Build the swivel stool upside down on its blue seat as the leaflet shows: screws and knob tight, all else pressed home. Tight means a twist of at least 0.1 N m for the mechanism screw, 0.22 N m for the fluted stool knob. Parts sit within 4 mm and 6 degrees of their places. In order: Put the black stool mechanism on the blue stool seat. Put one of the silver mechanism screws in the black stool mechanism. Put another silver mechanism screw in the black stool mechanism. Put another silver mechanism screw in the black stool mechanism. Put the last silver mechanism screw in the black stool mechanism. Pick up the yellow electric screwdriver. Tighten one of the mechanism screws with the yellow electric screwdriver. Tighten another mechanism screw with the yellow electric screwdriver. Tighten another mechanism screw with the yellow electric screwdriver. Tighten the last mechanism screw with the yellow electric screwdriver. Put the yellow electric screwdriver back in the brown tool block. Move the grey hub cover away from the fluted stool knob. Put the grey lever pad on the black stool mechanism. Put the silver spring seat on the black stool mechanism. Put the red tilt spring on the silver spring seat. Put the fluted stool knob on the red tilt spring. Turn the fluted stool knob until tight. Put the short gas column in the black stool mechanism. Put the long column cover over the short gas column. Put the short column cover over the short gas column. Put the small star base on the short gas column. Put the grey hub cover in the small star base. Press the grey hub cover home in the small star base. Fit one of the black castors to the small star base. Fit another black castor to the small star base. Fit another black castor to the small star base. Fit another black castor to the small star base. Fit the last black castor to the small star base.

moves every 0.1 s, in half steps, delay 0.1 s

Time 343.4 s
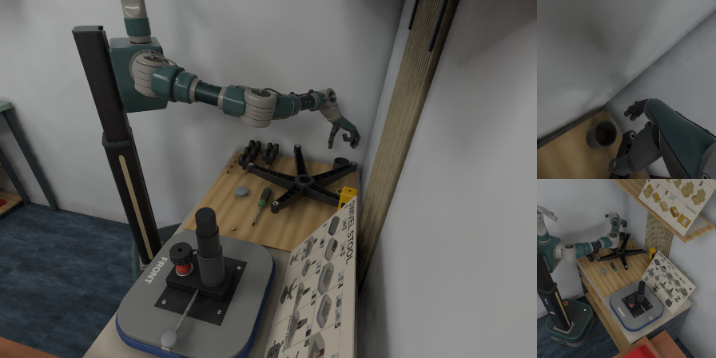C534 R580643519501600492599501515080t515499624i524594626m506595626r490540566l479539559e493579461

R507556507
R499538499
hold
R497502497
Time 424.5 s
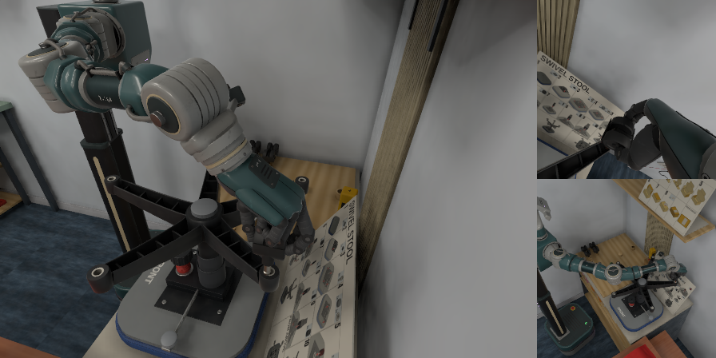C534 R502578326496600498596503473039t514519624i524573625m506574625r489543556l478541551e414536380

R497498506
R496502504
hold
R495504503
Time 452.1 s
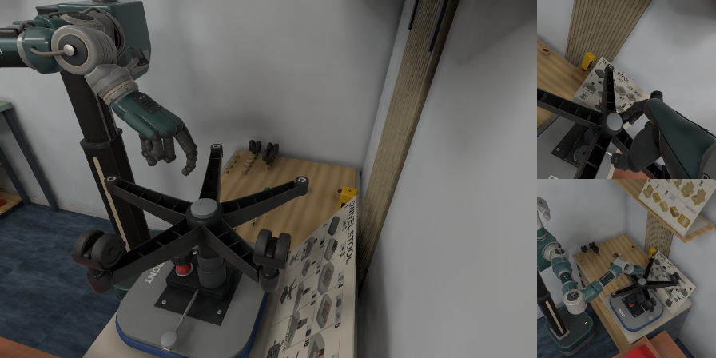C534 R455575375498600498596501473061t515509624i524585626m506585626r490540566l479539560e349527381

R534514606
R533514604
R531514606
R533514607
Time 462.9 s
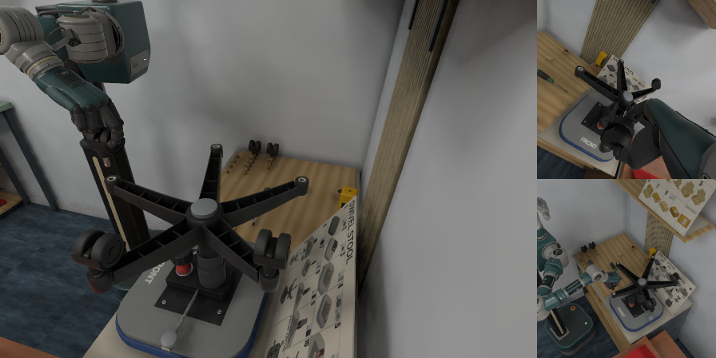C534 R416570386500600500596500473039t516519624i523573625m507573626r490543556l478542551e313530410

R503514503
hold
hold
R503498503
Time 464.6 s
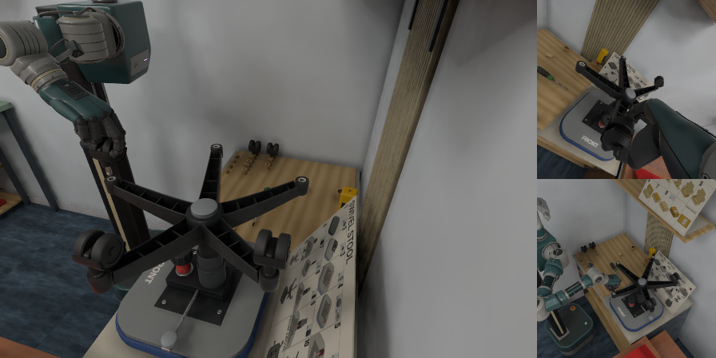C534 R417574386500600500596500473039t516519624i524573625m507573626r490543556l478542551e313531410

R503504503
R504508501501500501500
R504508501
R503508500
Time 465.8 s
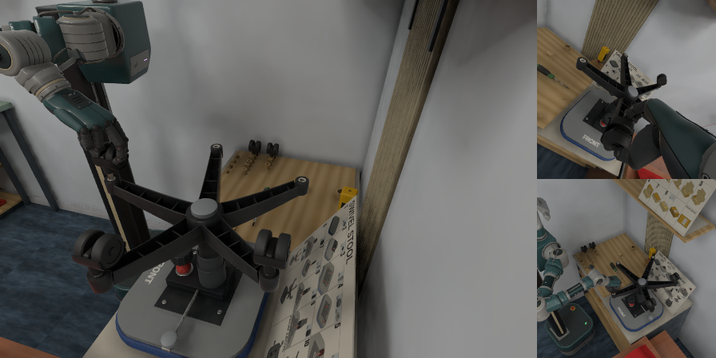C534 R417579386499600500596501473039t515519624i525573625m507573626r490543556l478542551e313532409

R503510503t505541485i497479494
R503510503
R503508503
R500508503
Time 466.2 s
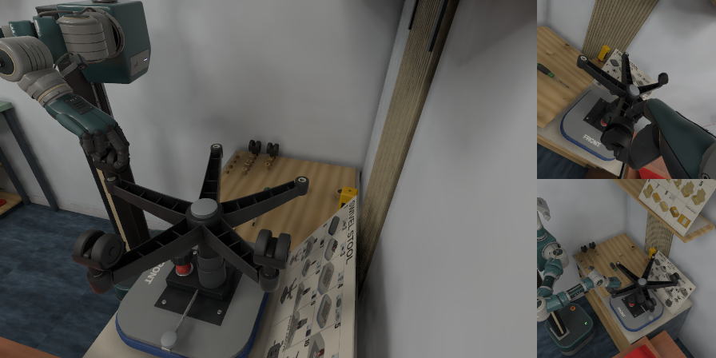C534 R417581386499600500596501473039t515519624i524573625m507573626r490543556l478542551e313532409

R500506503
R500506503
hold
R501506501
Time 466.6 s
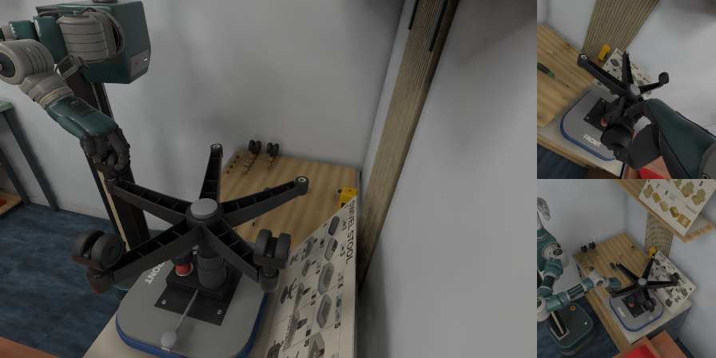C534 R417582386499600500596501473039t515519624i524573625m507573626r490543556l478542551e313532409

hold
R501500501
hold
hold
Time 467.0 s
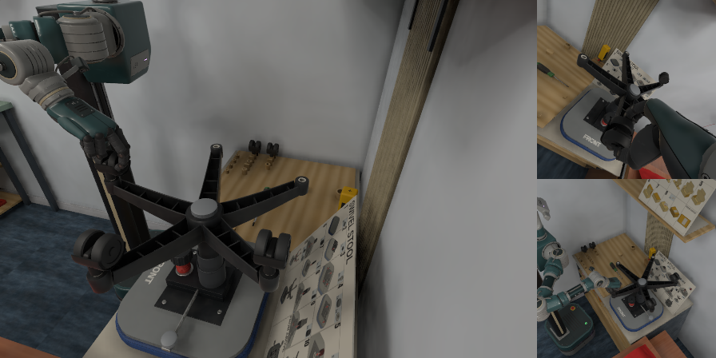C534 R417582386499600500596501473039t515519624i524573625m507573626r490543556l478542551e313532409

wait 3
Rt504535488i498481495m499482494
Rt501515497i499492499m499492498
Rt500499500i500501500m500500501
Rt500499500i500501500m500501500
Rt500499500i500502500m500501500
Rt500499500i500502500m500502499
Rt500496500i500504500m500504500r500500501
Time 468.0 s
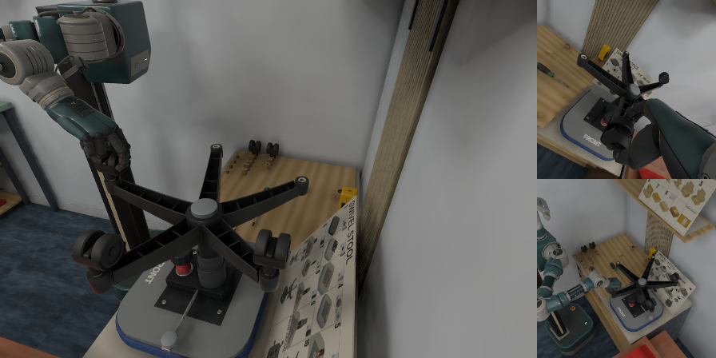C534 R417582386499600500596501473045t515516624i525576626m507576626r490543556l478542551e313532409

Rt500492499i499509499m500509499r500499502l500499501
Rt500492500i499509500m500509500r500498506l501498505
Rt500495500i499505500m499505500r500499504l500498504
Rt500499500i500501500r500497504l501498506
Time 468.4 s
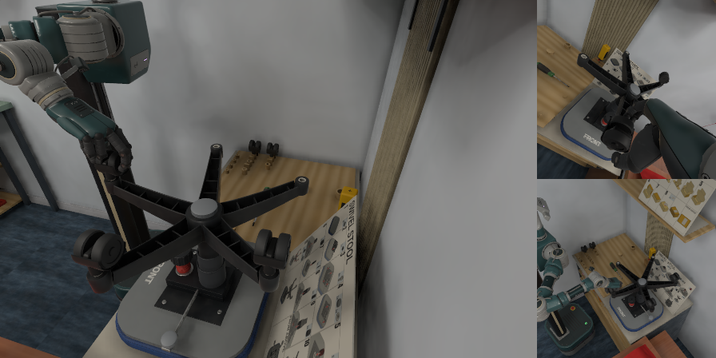C534 R417582386499600500596501473061t515509624i524585625m507585626r490541560l478540554e313532409

Rr500498504
R503498503l501500504
R503478503
R503454503r500501502
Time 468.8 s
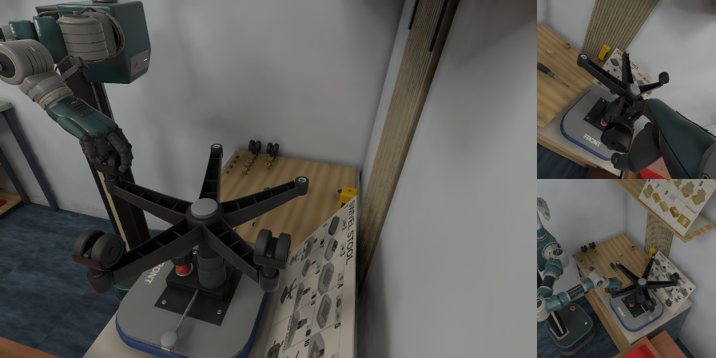C534 R417582386499600500596501473061t515509624i524585625m506585626r490539564l479539559e313532409

R510430507
R525418514501500501500e522484472
R553444528
R580488539503498500500
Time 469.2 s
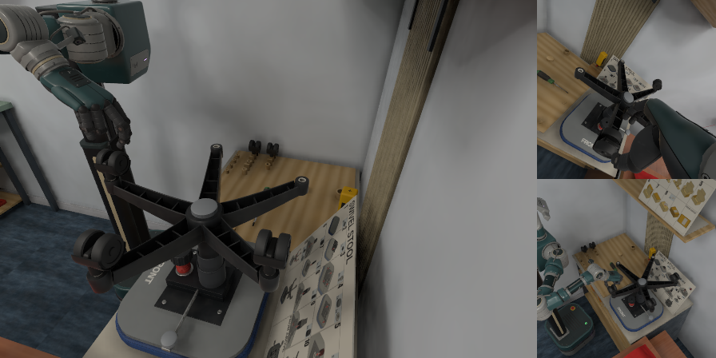C534 R420567387499600501596501472061t515509624i524585625m506585626r490540566l479539559e315529407

R596520546504498498500
R598532550504500498500e592496424
R596534551504500498500e601508426
R595534550
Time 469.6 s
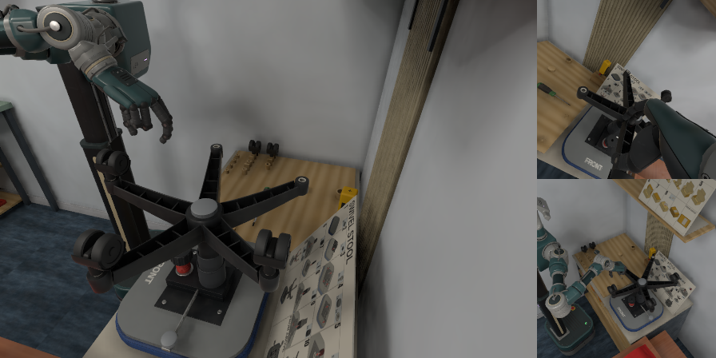C534 R440571397499600503596502473061t515509624i524585625m506585626r490540566l479539560e332525391

R595534550503500500500
R594534551504500498500
R591534554
R587534559503500497500
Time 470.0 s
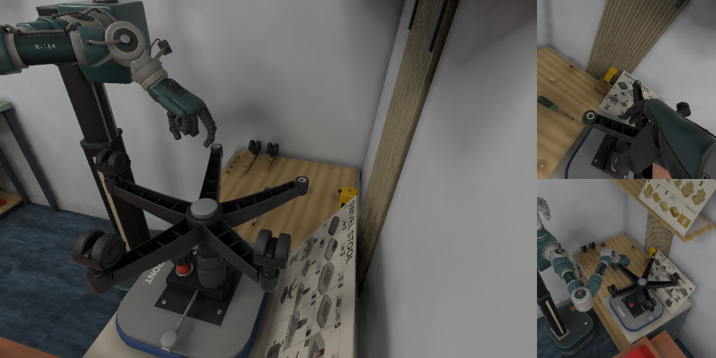C534 R460579407500600506596502473061t515509624i524585625m506585626r490540566l479539560e357528378

R582534565504500498500
R576534571504500498500
R568532577503500497500
R563532583503500497500
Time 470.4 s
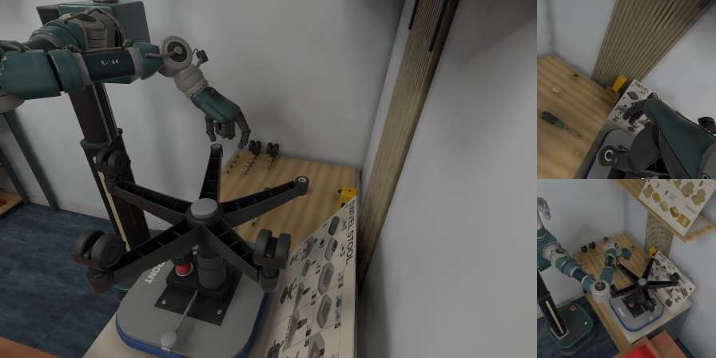C534 R476585419500600509596502474061t515509624i524585625m506585626r490540566l479539560e383536374

R556532587503500497500
R551532593504500498500e601532525
R545532597504500498500
R542528597503500497500
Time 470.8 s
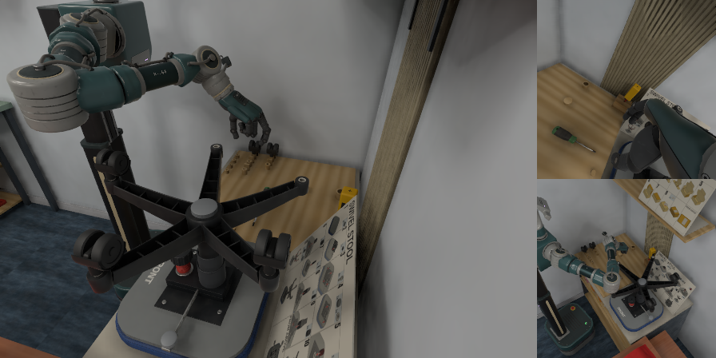C534 R490594440501599512596502474061t515509624i524585625m506585626r490540566l479539560e406544378

R538530598504500498500
R538530598
R535532599504500498500
R530534602e573534562
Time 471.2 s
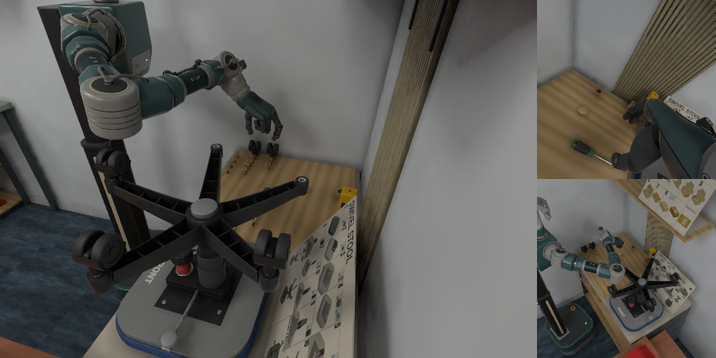C534 R499600460502599514596502474061t515509624i524585625m506585626r490540566l479539560e426552388

R524534602503500497500e567530566
R517534604503500497500e561534570
R507538603504500498500e551538569
R499540603504498498500e544538571
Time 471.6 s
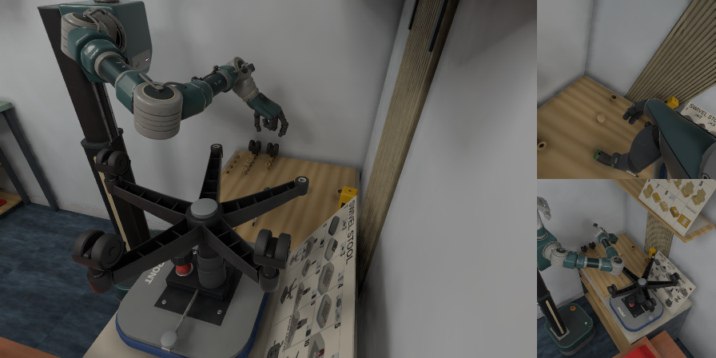C534 R504607479503599517596501474061t515509624i524585625m506585626r490540566l479539560e441559402

R490542601504498498500e537538573
R483542600504500498500e530540575
R476544599504500498500e524540575
R473544599504500498500e518540575
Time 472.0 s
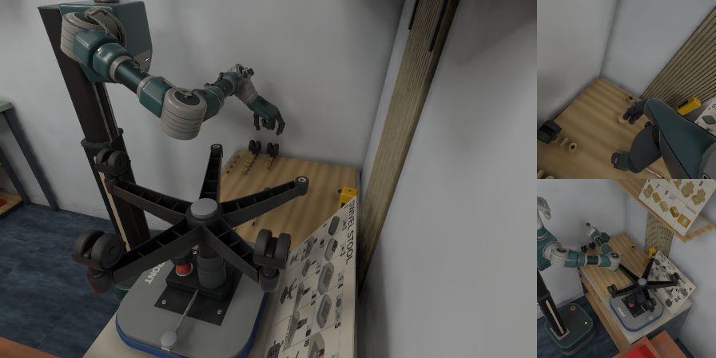C534 R502617503504598520597502474061t515509624i524585625m506585626r490540566l479539560e450568418

R470544599504500498500e514540577
R469544598504500498500e509540580
R467544597504500498500e505538582
R470544597504500498500e500534584
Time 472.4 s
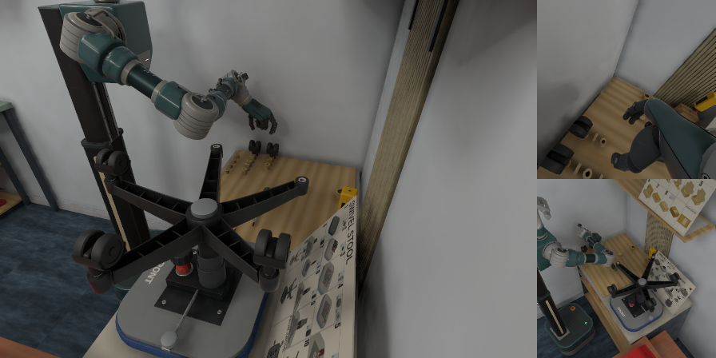C534 R496627524504597523597502475061t515509624i524585625m506585626r490540566l479539560e453576435

R470546597504500498500e496532585
R470544594504500498500e491530586
R473552578e484530572
R482560556503500497500e473536554
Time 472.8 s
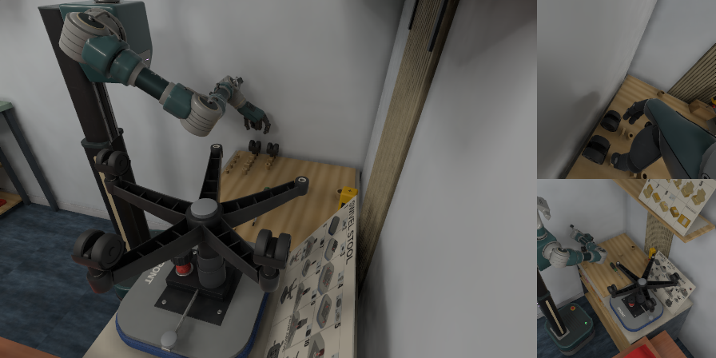C534 R490636545505596526597501475061t515509624i524585625m506585626r490540566l479539560e453583453

R489560530e465544530
R493552510e470536513
R497534500500500500500
hold
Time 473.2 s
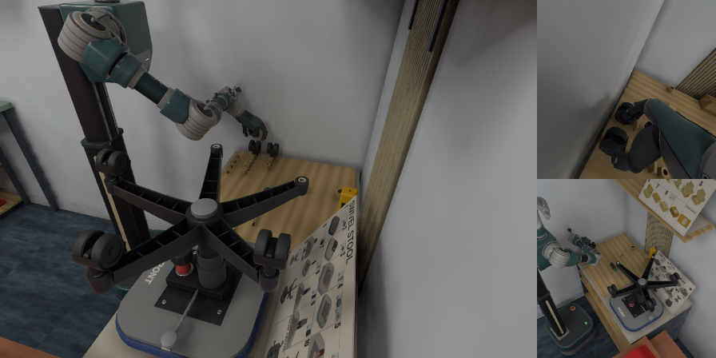C534 R488648550506596526597501475061t515509624i524585625m506585626r490540566l479539560e447591462

hold
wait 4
R496498499
hold
R496500499
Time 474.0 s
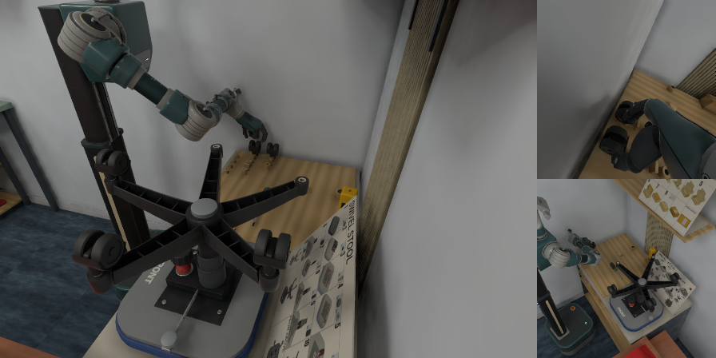C534 R488649550506596526597501475061t515509624i524585625m506585626r490540566l479539560e446592462

hold
hold
R499516501
R497532500500500497500
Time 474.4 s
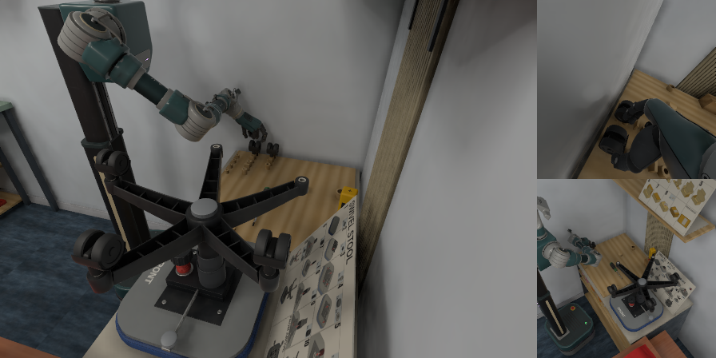C534 R488649550506596526597501475061t515509624i524585625m506585626r490540566l479539560e446592461

R496540502
R499536501
R499530501e479520505
R499522499e478522504
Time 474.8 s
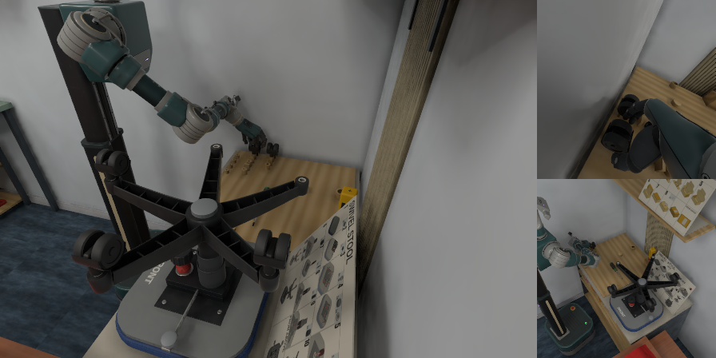C534 R488657550507596526597500475061t515509624i524585625m506585626r490540566l479539560e443594463

R497512500
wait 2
R499500499
hold
R499500501e520482499
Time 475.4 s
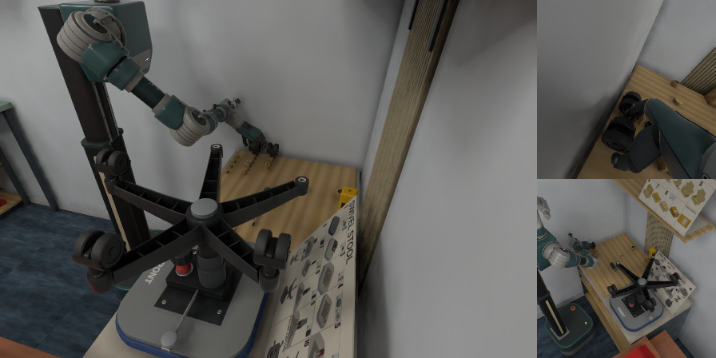C534 R488659550507596526597500475061t515509624i524585625m506585626r490540566l479539560e440597463

Re540460503
R499498501e546448506
Re543446509
Re542446513
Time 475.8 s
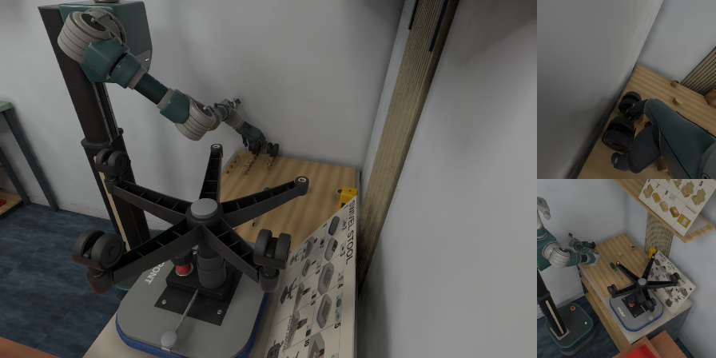C534 R488659550507596526597500475061t515509624i524585625m506585626r490540566l479539560e447591464

R499498501e538446518
Re525460511
hold
hold
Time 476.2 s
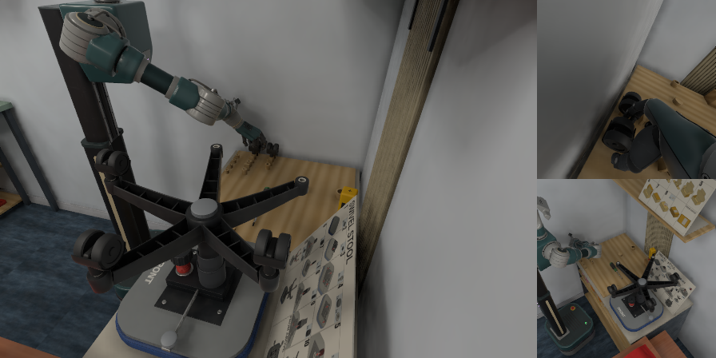C534 R488659550507596527597500475061t515509624i524585625m506585626r490540566l479539560e454580467

hold
Rt500503500i500498500m500497499
Rt500506500i500495500m500495499
Ri500495500m500495500
Rt500505500i500495500m500495500
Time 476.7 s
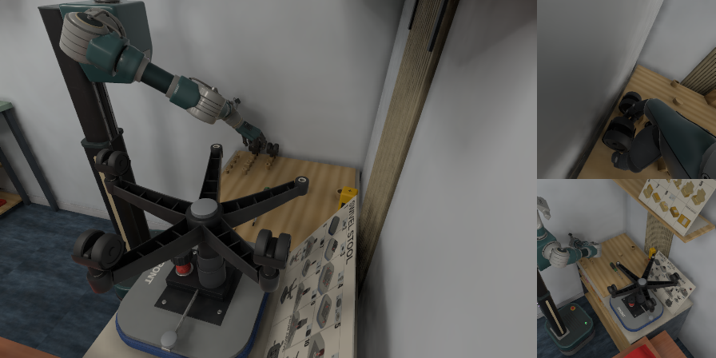C534 R487659550507596526597500475056t515511624i524583625m506582625r490540566l479539560e454580467

Rt500504500i500495500m500495500
Rt500504500i500495500m500495500
Rt500504500i500495500m500495500
Rt500504500i500495500m500495500
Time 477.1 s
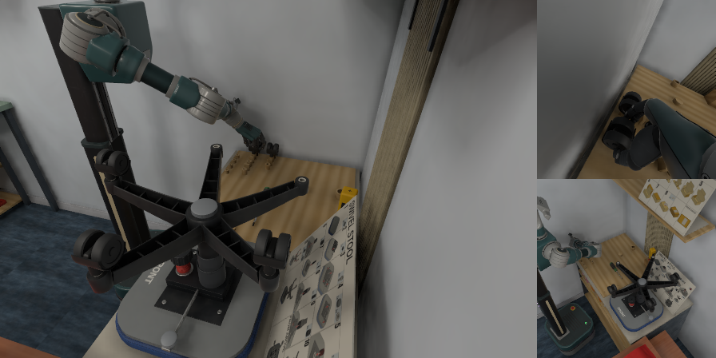C534 R488659550507596526597500475045t515517624i524577625m506577625r490540566l479539560e454580467

Rt500505499i500497499m500498499
Rt501521496i499491498m500491497r500500498l500500498
Rt503536489i498484496m500484494r500500497
Rt504540486i498481495m500482493l501500497
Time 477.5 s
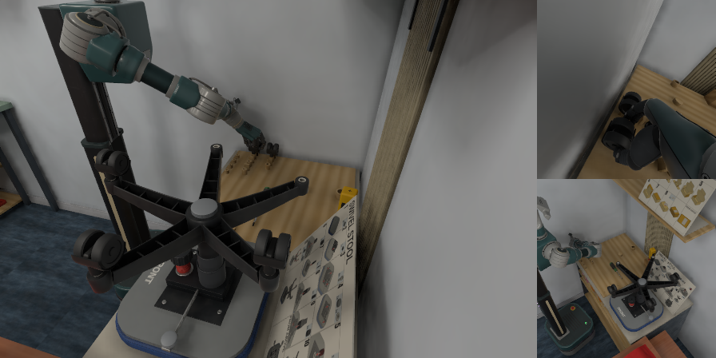C534 R488659550507596526597500475042t515517624i524575625m506575625r490540566l479539559e454580467

Rt504540486i498479495m499480493r500500497
Rm499479493r500500497l501501498
Rl500500498
Rr500500497l500500498
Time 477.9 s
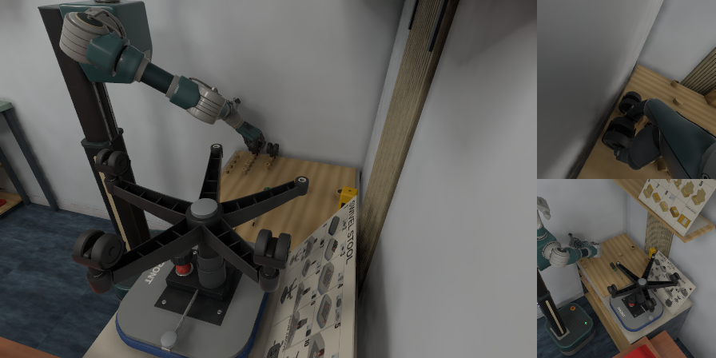C534 R487659550507596526597500475039t515519624i524574625m506574625r490540561l479540556e454580467

R500496500
R499476499t504540485m499480493r500501497l500501498e498504487
R499452499e494512476
R499428489e492516461
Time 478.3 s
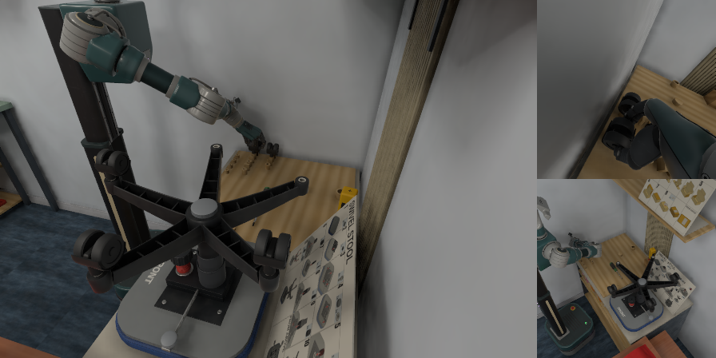C534 R488657550507596526597500475039t515519624i524574625m506574625r490540559l479540554e454580466

R504412474r500501499l500501498e497508449
R511416448e508488434
R514430424e514472418
R516444410r499501499e510466407
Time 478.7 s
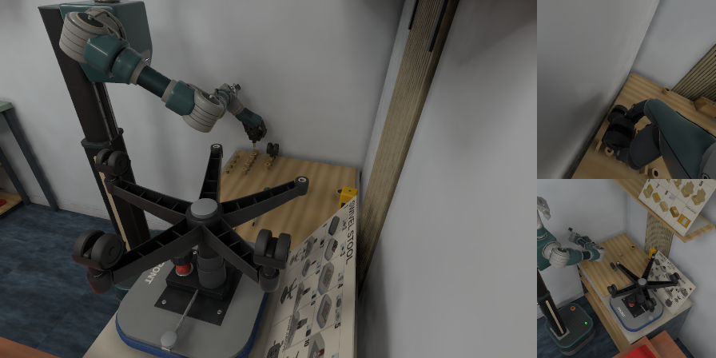C534 R488643546507596526597500475039t515519624i524574625m506574625r490541557l478541552e454581455

R517450406501502501500e502464405
R519452404e496460405
R519454404
R519454407
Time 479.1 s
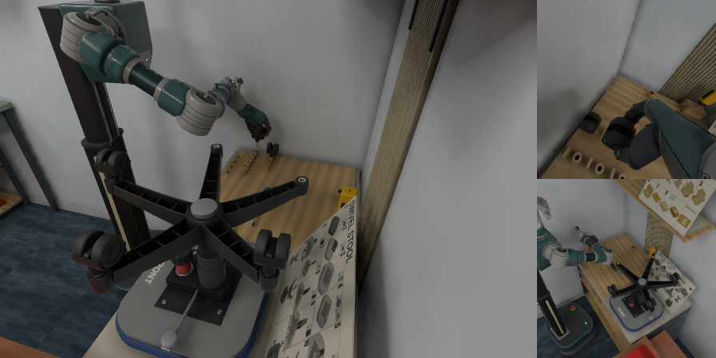C534 R493630524507596527596500474039t515519624i524574625m506574625r490542556l478542551e455574435

R519452407e478458411
R517452406e472454414
R519452404e467452417
R519454404e460454422
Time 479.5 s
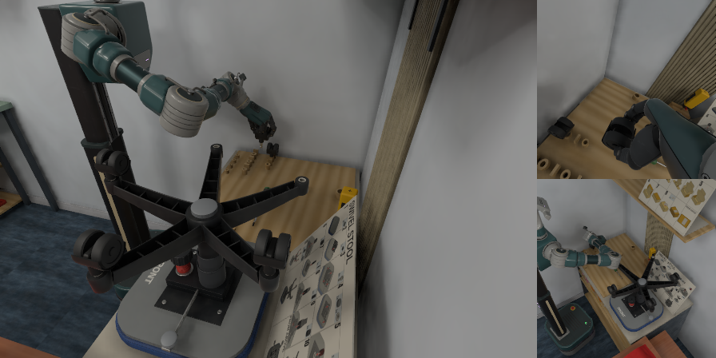C534 R497620503507596527596500474039t515519624i524574625m506574625r489542556l478542551e450565416

R520452405e456454426
R519452407e452456430
R517452406e447458434
R517452406e446458441
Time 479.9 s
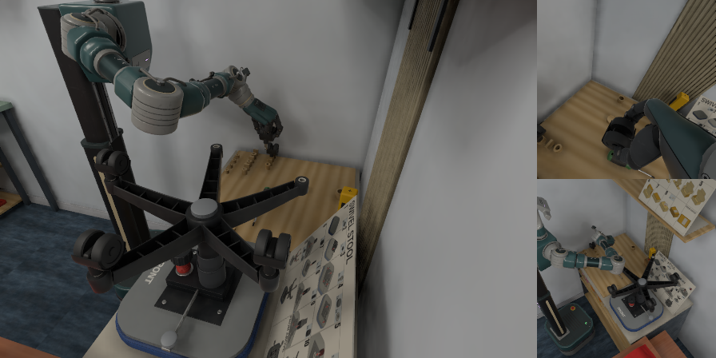C534 R501611485507596527596501474039t515519624i524574625m506574625r489542556l478542551e440555400

R519452404e445460448
R519452404e443462452
R520452405
R519452407
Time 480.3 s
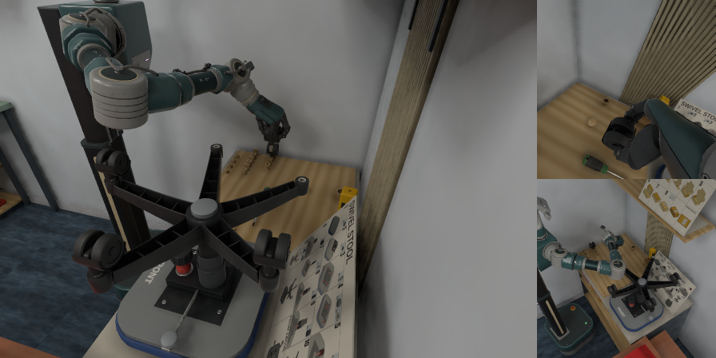C534 R505602464506596527596501474039t515519624i524574625m506574625r489542556l478542551e428547388

R517452406
R517452406
R520450405499502499500
R519452404e468476485
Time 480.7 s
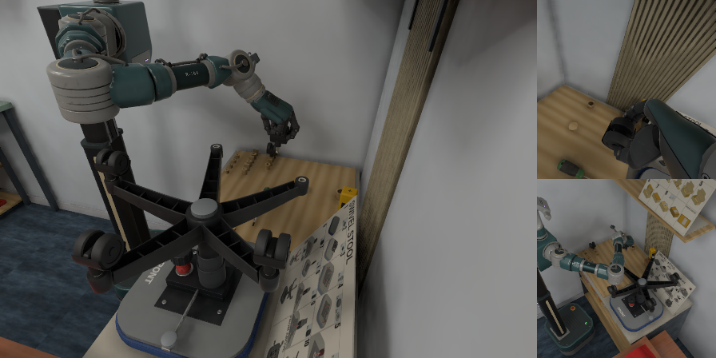C534 R510592443506596527596501474039t515519624i524574625m506574625r489542556l478542551e418541382

R517452406
R517452406
R517452406
R519450407
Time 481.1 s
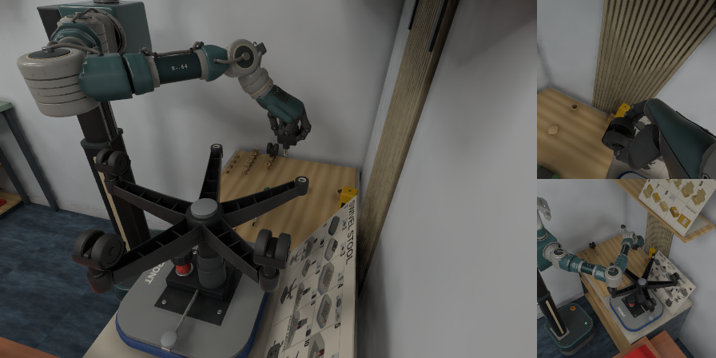C534 R515581419507596526596501473039t515519624i524574625m506574625r489542556l478542551e411537379

R519452407
R517454408
R516458413
R512484430e511494502
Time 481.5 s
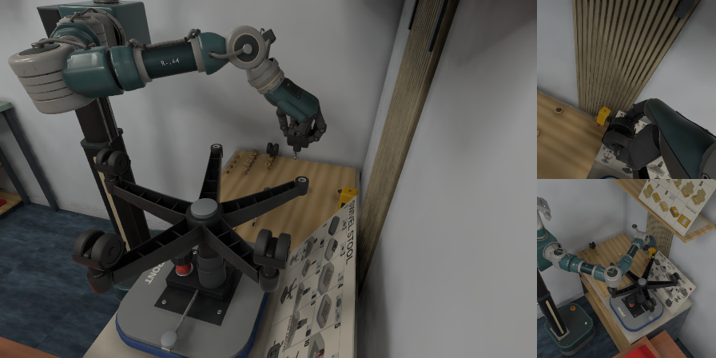C534 R519571399507596526596501473039t515519624i524574625m506574625r489542556l478542551e411536379

R507516453e507500501
R503534476
R500534494
R497522503
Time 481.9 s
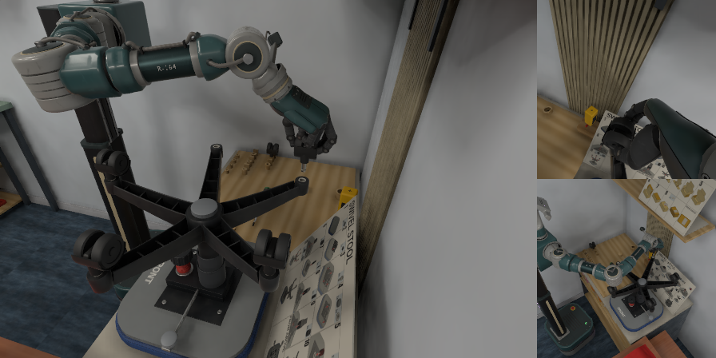C534 R521572387507596526596501473039t515519624i524574625m506574625r489542556l478542551e412536379

hold
hold
hold
hold
hold
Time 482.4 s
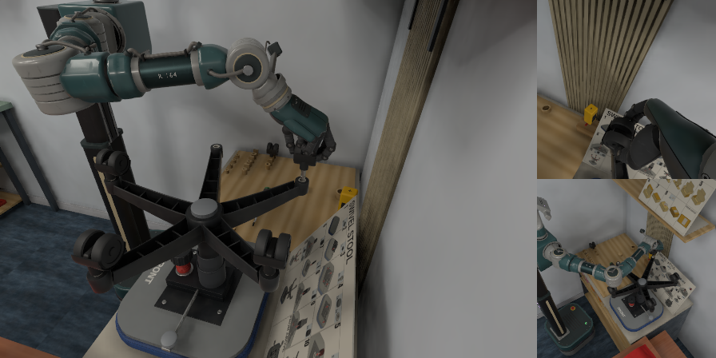C534 R521576387507596526596500473039t515519624i524574625m506574625r489542556l478542551e411536379

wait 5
R496496504
hold
hold
hold
R499500504
R497504506500500503500
R497508506
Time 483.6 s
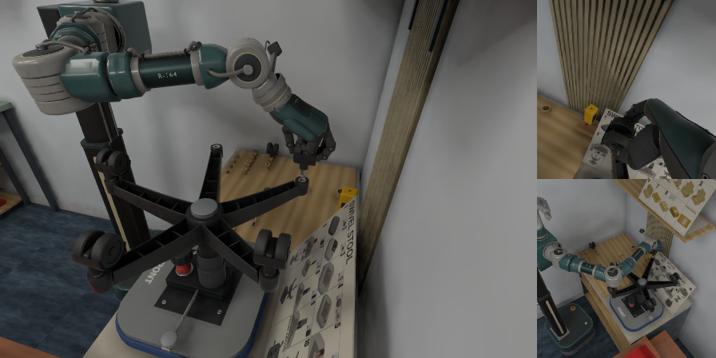C534 R521576387507596526596501473039t515519624i524574625m506574625r489542556l478542551e411536379

R496508504500500503500
R497506503
R497502503
R497502503
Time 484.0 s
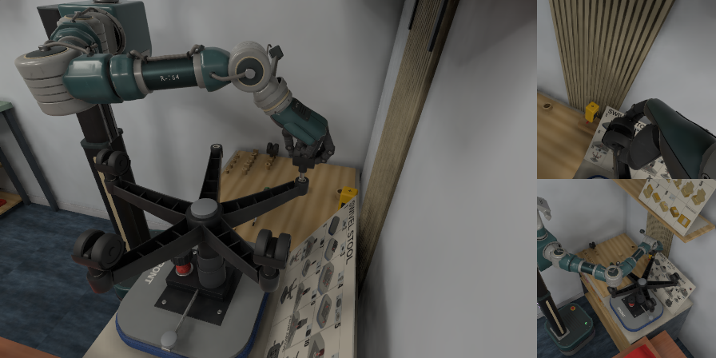C534 R521578388505596526596503473039t515519624i524574625m506574625r489542556l478542551e412537379

R497502503
R497504503
R497506503
R497508503
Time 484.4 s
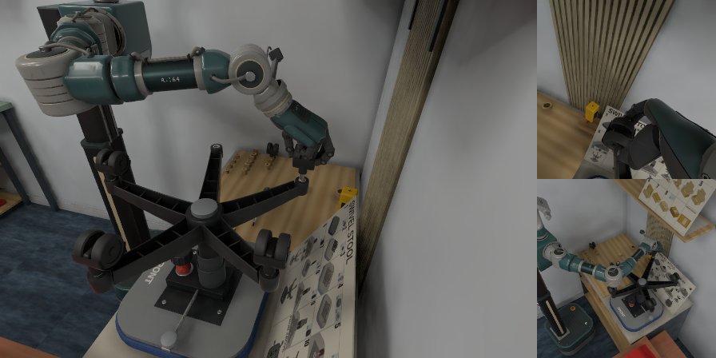C534 R521579388505596526596502473039t515519624i524574625m506574625r489542556l478542551e412537379

R497508503
R497508503
R496508502
R496508502
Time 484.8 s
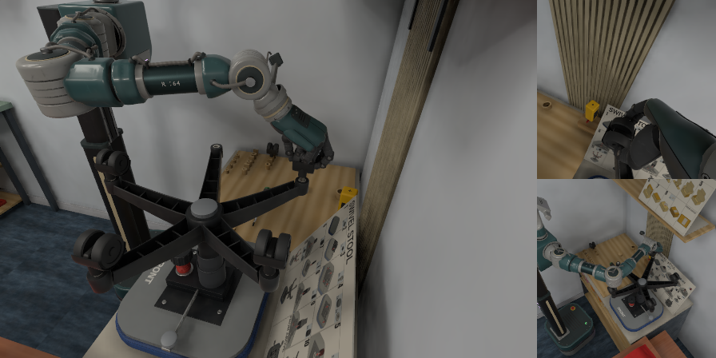C534 R521581388505596526596502473039t515519624i524574625m506574625r489542556l478542551e412538379

R497508503
R497506503
R497504503
R496504502
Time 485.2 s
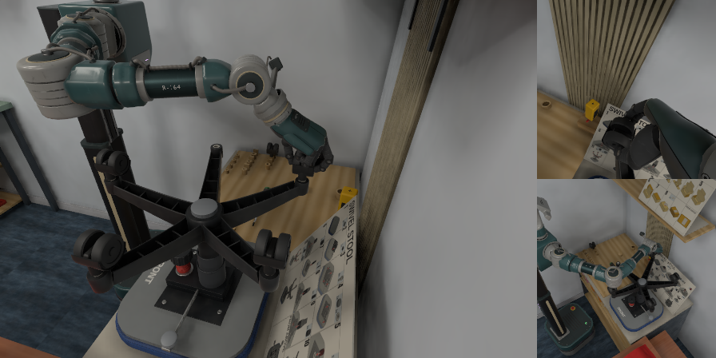C534 R521583388505596526596502473039t515520624i524574625m506574625r489542556l478542551e412538379

R496504502
R496506502
hold
R496508502
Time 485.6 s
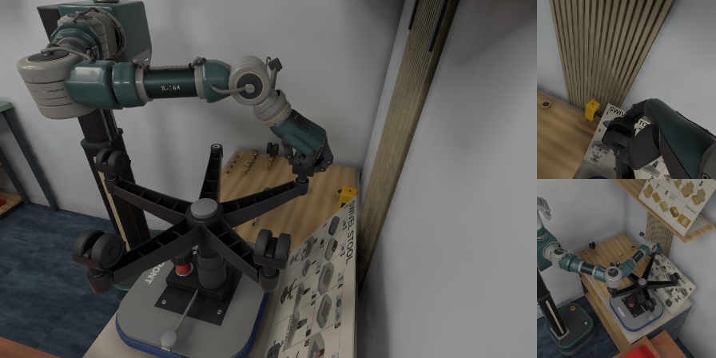C534 R521583388505596526596502473039t516520624i524574625m506574625r489542556l478542551e412539379

hold
R495510503
R497498503
hold
hold
